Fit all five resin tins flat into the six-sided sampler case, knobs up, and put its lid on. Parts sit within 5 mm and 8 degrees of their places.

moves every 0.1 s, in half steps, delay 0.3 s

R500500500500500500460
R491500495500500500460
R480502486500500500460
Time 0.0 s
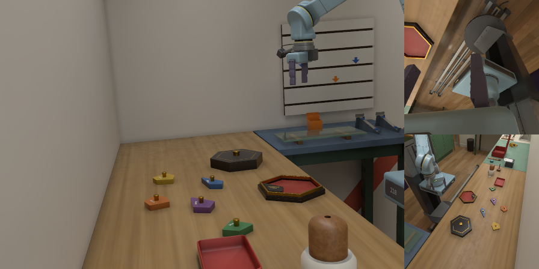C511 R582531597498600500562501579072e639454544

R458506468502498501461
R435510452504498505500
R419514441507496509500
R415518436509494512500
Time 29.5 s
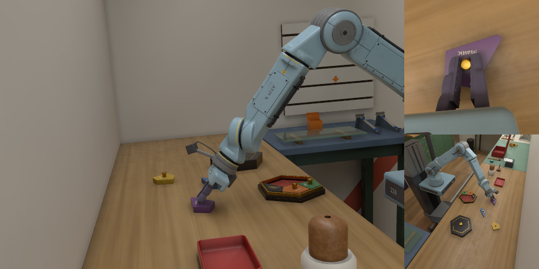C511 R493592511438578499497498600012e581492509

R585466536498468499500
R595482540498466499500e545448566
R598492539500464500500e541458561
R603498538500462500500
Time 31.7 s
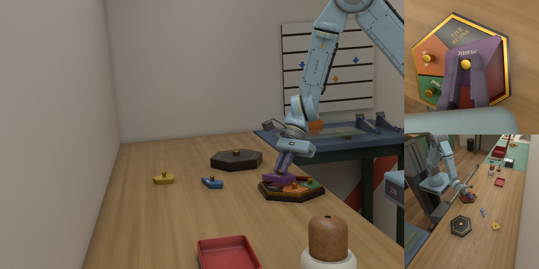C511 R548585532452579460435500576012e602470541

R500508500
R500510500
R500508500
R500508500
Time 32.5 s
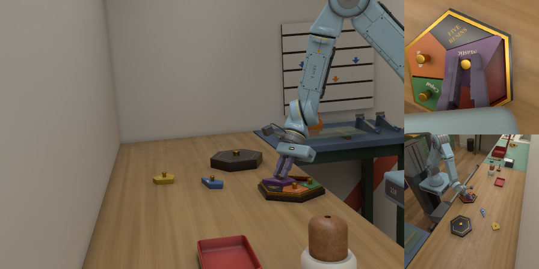C511 R547589532453579460435500576012e599473542

R498502499
hold
hold
R497500501500500500512
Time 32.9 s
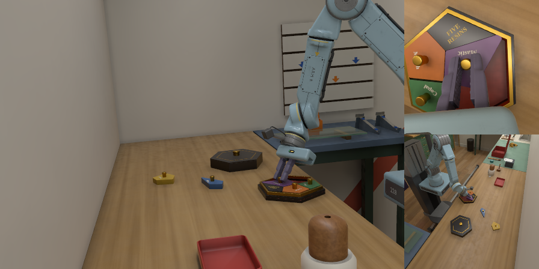C511 R547591532453579460435500576012e597474542

R499500502
R499500502
hold
hold
hold
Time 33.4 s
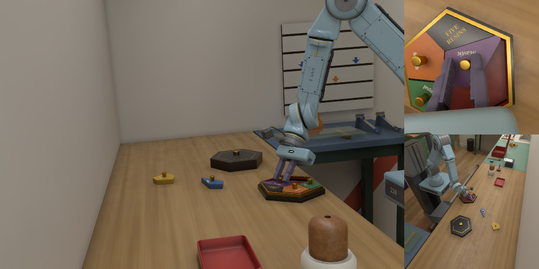C511 R547591532453579460435500576024e597474542

hold
R501486505
R500472512500504500500
R486462520500514500500
R469464528500526500500
R457472530500532500500
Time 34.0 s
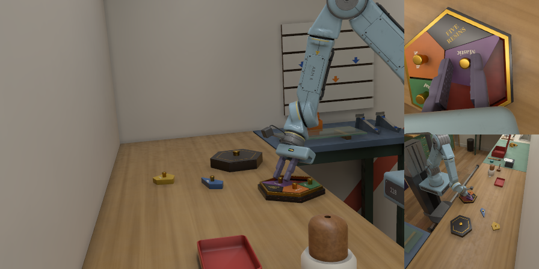C511 R547589533453579460435500576024e598473542

R450482529500536500500
R447492527500536500500
R447496527500536500500
R445498526501536498500
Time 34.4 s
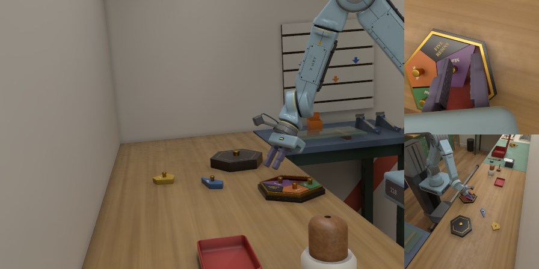C511 R540582539446578470452500588024e603469540

R447500522503536499500
R446500524502536501500
R446500524500536500500
R445502526500536500500
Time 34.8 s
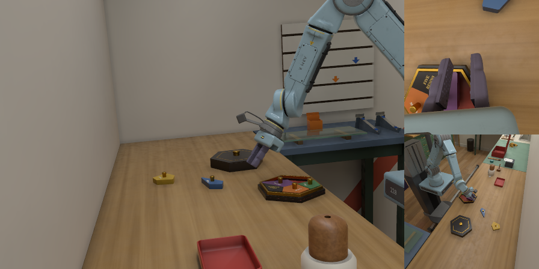C511 R528581545440579486477500597024e600471536

R446504524502536501500
R453506521502532501500
R459508518500528500500
R471510513500520500500
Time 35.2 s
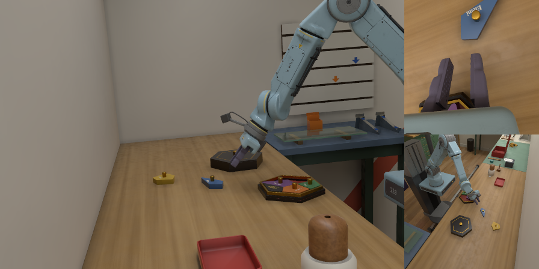C511 R517581550438579503504500600024e595475531

R482512508500510500500
R492508502500504500500
hold
hold
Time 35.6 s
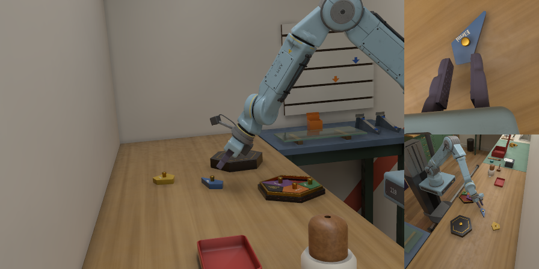C511 R509583553440579514523499597024e589480527

hold
R495510501
R487520502
R480528502
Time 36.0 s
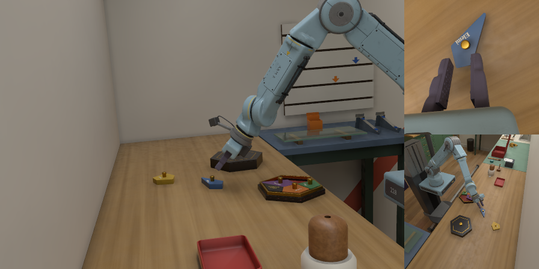C511 R508584554440579515524499597024e588481526

R477528503
R480526502
R486520501
R490514501
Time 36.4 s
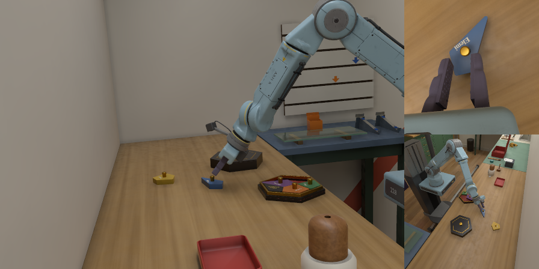C511 R505588554440579515523499597024e585485526

R493510500
hold
hold
R500498500502500501476
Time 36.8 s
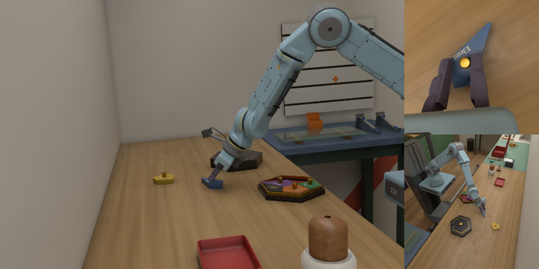C511 R502592554440579515523499597024e581489526

hold
hold
hold
hold
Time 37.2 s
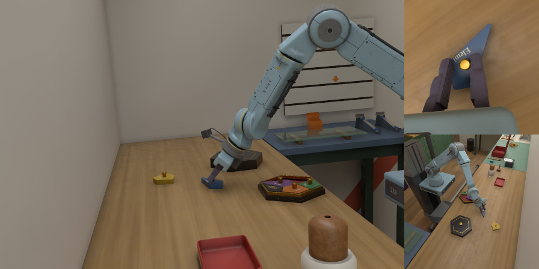C511 R502592554440578516523499597020e580490525

hold
hold
hold
R503486499500498500500
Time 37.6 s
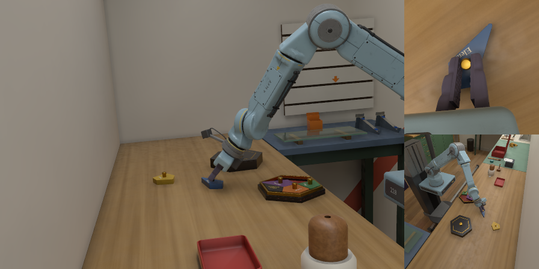C511 R502592554440578516523499597012e580490524

R507470500500492500500
R521462496500482500500
R533464492500472500500e541456561
R542472488498466499500e543460569
R544480489498462499500e540468566
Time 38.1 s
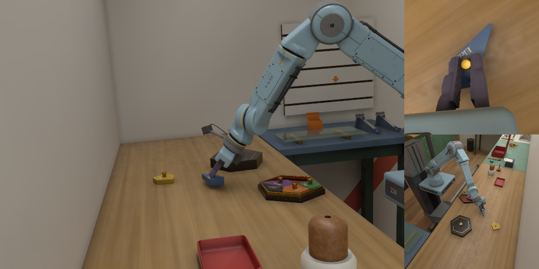C511 R503588554439578513519498598012e583487527

R545490487500462500500e534478560
R545494487500462500500e531482558
R547496488498462499500e529486554
R547498488498462499500
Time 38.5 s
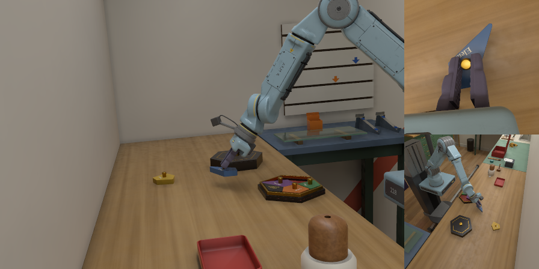C511 R512583552438579497493499600012e591479539

R547500488498462499500
R547500488498462499500
R547500488500462500500
R548502486500462500500
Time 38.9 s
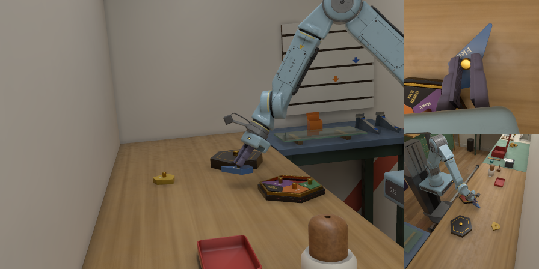C511 R522582549442579480465499594012e597476550

R545502487498464499500
R547502488498462499500
R547502488500462500500
R545502487500464500500
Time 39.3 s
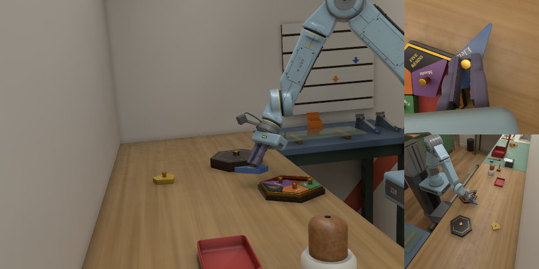C511 R532582546450579464440499580012e602474555

R539502488500470500500
R534504490498472499500
R528506491498476499500
R522506494500482500500
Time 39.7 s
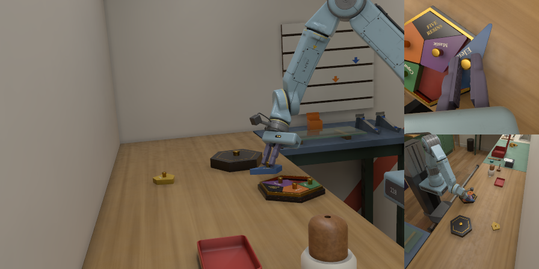C511 R542583544462579451421500561012e604473558

R513508498
R503512499501498498500
R500510500
hold
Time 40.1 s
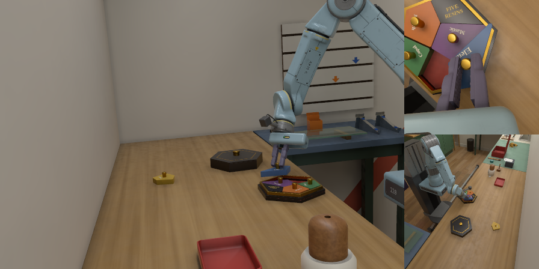C511 R548584542470578446412500548012e604474560

R500500500
hold
hold
R500504500
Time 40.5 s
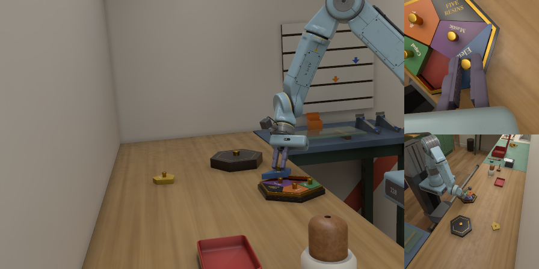C511 R548585542471579446412501548012e603475560

R500506500499498502500
R500506500
R500506500500500500500
R500506500
R500508500
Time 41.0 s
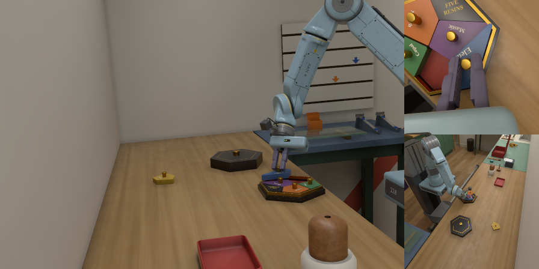C511 R548586542471579445412500547012e603475561

R500508500
R500508500
R499510502
R499510502
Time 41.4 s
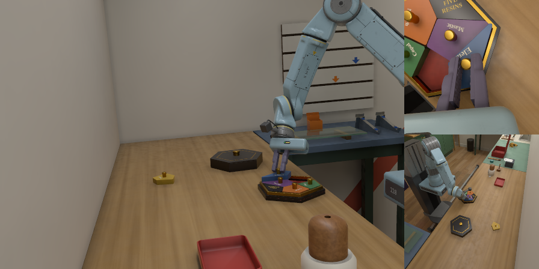C511 R548588542471579445412500547012e602476562

R499508502
R500506500
R500506500
R500504500
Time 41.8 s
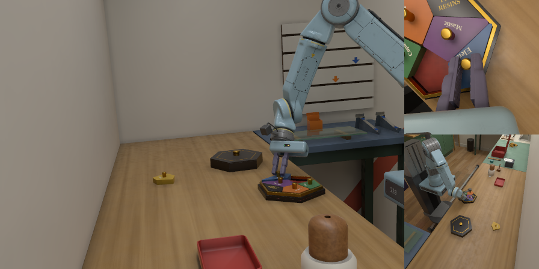C511 R548590542471579445412500547012e601478563

R500502500
hold
hold
R497500501500500500512
hold
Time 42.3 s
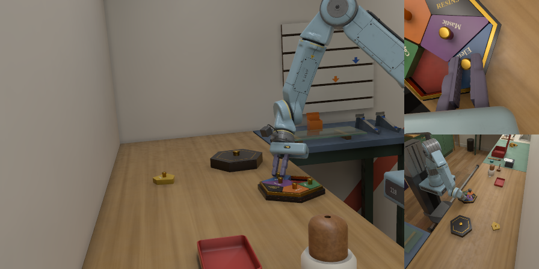C511 R548591542471579445412500547012e600478563

R497500501
hold
hold
hold
hold
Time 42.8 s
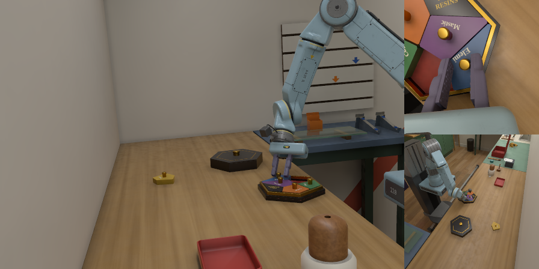C511 R548591542471579445412500547024e600478563

R500486504
R496470511500504500500
R484462519500516500500
R471462522500530500500
R460468521500536500500
R456480516500536500500
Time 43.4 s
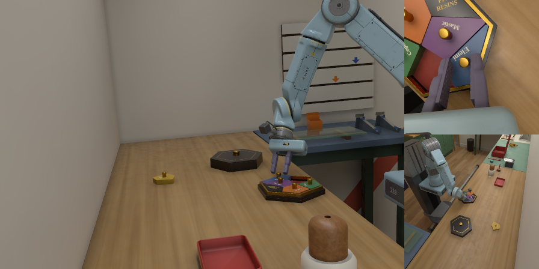C511 R547588543470579446412500548024e602477562

R451488515500538500500
R451492515499538502500
R451494515499538502500
R452496514502538501500e491502488
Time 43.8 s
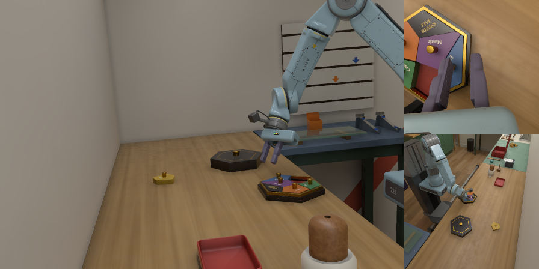C511 R539581548458579455427500568024e604473558

R453496512502538501500
R453498512500538500500
R451498513500540500500
R451500513500538500500
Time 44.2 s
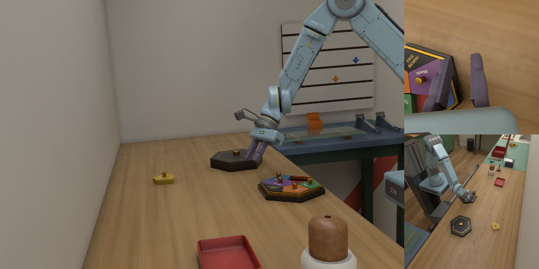C511 R528580551446578469450500586024e602473555

R453500512502538501500
R451500513502538501500
R450498510502538501500
R451498513500538500500
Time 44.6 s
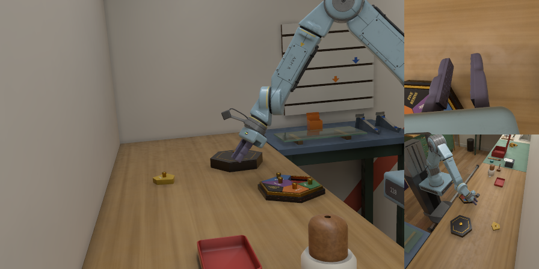C511 R518579554440578485476500597024e598475550

R451500513500538500500
R451498513502538501500
R452500511502538501500
R452498511502538501500
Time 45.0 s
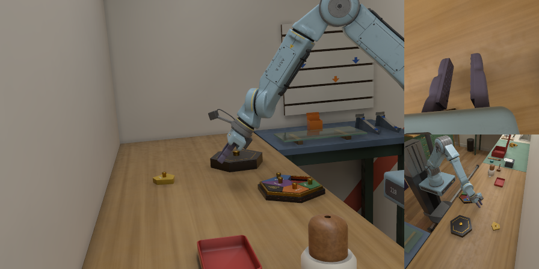C511 R508579556438578504505499600024e592478542

R451500513502538501500
R451500513502538501500
R451500513500538500500
R451502513500538500500
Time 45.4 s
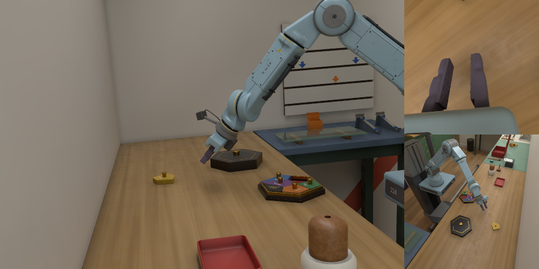C511 R497579559441578522533499594024e585484533

R451502513502538501500e464552495
R452504511502538501500e464558506
R454504515502538501500e462566517
R454506515502536501500e460576521
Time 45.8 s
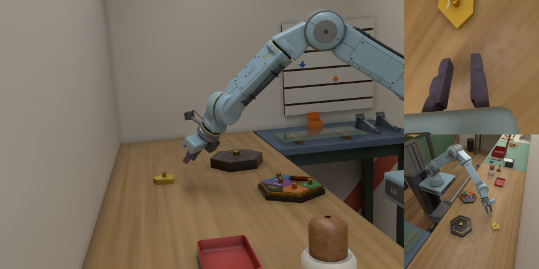C511 R487579562450578538559498581024e578493530

R457510514502534501500e460582516
R464512514502530501500e464584514
R477514512500520500500
R488514509500510500500
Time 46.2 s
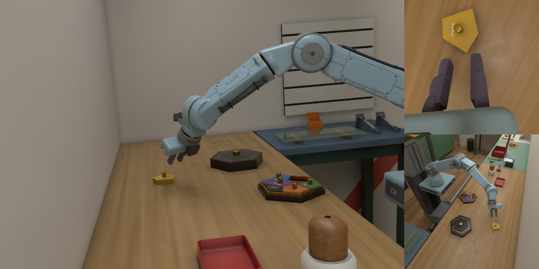C511 R476580564462577552579498561024e570508533

R495508504
hold
R500500500
hold
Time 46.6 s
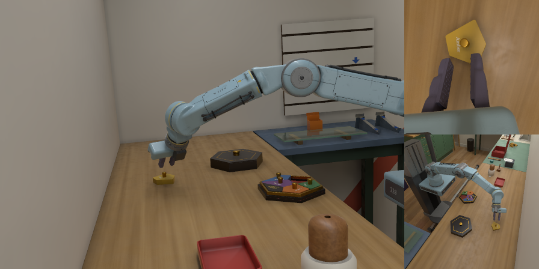C511 R470583567471577557588498547024e564522535

R499502502
R496510507
R493518512e494524518
R490526517e492536525
R488530521e491544523
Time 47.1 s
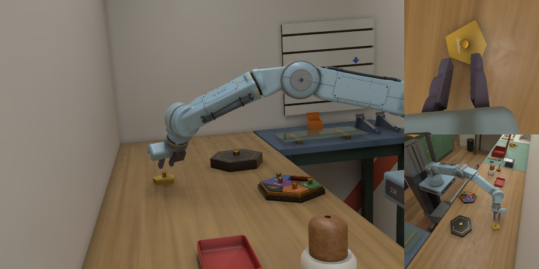C511 R470584567471576558588498547024e564523535

R487528518e491544516
R489522514e494538510
R493514508
R497508505
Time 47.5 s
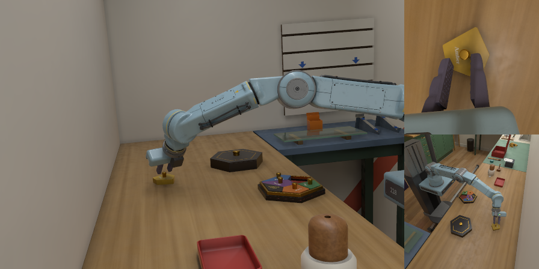C511 R467590571471576558588498547024e562532540

hold
R499502502
R499500502500502500476
R500500500
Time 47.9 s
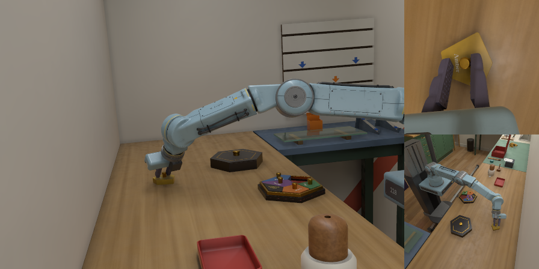C511 R467592572471576558588498547024e561536540

hold
hold
hold
hold
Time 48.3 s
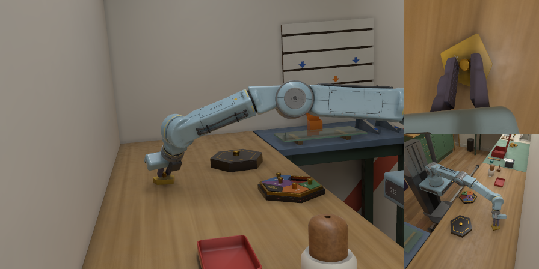C511 R466593572471576558589498546013e561537540

hold
hold
R501484498500498500500
R504468498500494500500
R514458496500486500500
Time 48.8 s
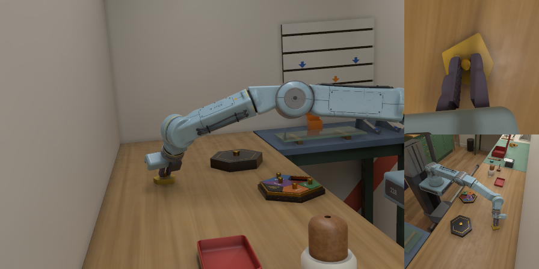C511 R466593572471576558589498547012e561537540

R524458495500480500500
R531458491500474500500
R536466486498468499500
R541476485498464499500
